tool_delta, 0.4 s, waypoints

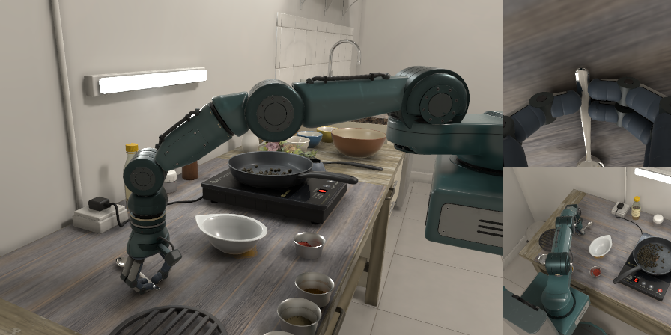R -180 427 625, -5 100 5, -68 0 -73, 4, tips 0 -11 108, 10 7 108, -10 7 109. Camera 426, 0 30 95, 100 -1 0

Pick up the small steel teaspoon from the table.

R499499489500500500496t500503499i500500500m500497499
